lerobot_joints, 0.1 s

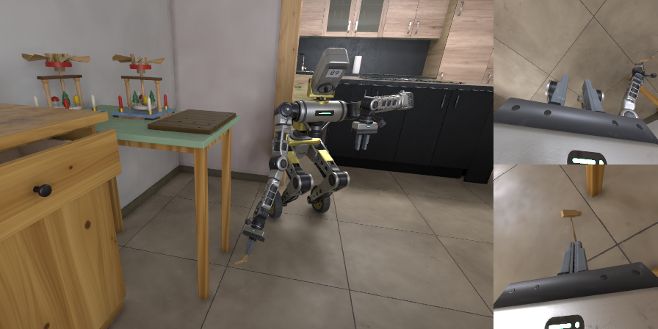R joints 23 7 68 23 -75 2 -132, 406 -503 133, 50 -48 -72, -71 -70 -3, 1. L joints 110 24 -96 101 -71 89 76, 401 49 663, 0 0 -100, 0 -100 0, 28. Torso joints 22. Base. Camera 1471 -818 1032, -90 25 -36, 25 97 4
{"right_j1.pos": 22.7, "right_j2.pos": 7.5, "right_j3.pos": 68.4, "right_j4.pos": 23.3, "right_j5.pos": -74.9, "right_j6.pos": 2.3, "right_j7.pos": -132.3, "right_grip.pos": 1, "left_j1.pos": 110.3, "left_j2.pos": 23.8, "left_j3.pos": -96.0, "left_j4.pos": 101.0, "left_j5.pos": -71.2, "left_j6.pos": 88.9, "left_j7.pos": 76.1, "left_grip.pos": 26, "t1.pos": 21.9, "forward.pos": 0.0, "left.pos": 0.0, "turn_left.pos": 0.0}

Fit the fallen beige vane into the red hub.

{"right_j1.pos": 21.8, "right_j2.pos": 8.9, "right_j3.pos": 59.7, "right_j4.pos": 22.3, "right_j5.pos": -72.1, "right_j6.pos": 2.3, "right_j7.pos": -125.7, "right_grip.pos": 1, "left_j1.pos": 110.0, "left_j2.pos": 23.4, "left_j3.pos": -96.2, "left_j4.pos": 100.7, "left_j5.pos": -71.6, "left_j6.pos": 88.6, "left_j7.pos": 76.1, "left_grip.pos": 26, "t1.pos": 22.5, "forward.pos": -0.2, "left.pos": 0.0, "turn_left.pos": 0.0}
